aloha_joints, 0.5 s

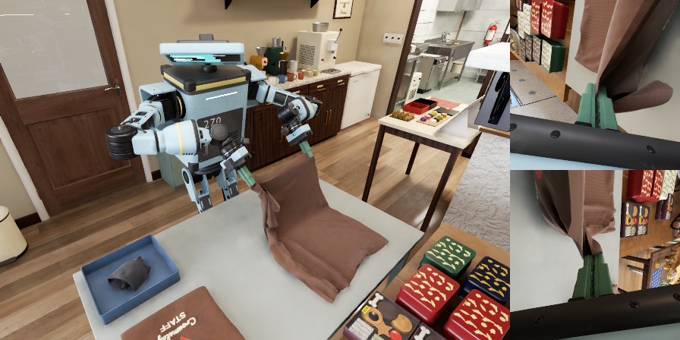R joints 98 51 -93 123 -130 66 156, 499 -167 1089, 66 19 -73, 70 20 68, 2. L joints 77 41 -70 122 38 -91 -19, 500 161 1085, 69 0 -73, -73 1 -69, 3. Torso joints 516. Base. Camera 1147 -715 1649, -64 57 -51, 66 75 0
[1.350, 0.715, -1.226, 2.134, 0.659, -1.585, -0.324, 0.02, 1.707, 0.883, -1.624, 2.144, -2.277, 1.144, 2.718, 0.02, 0.516, 0.000, 0.000, 0.000]

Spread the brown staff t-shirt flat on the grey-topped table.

[1.368, 0.677, -1.223, 2.000, 0.665, -1.520, -0.391, 0.00, 1.724, 0.835, -1.642, 2.011, -2.242, 1.086, 2.660, 0.00, 0.515, -0.035, 0.000, 0.000]
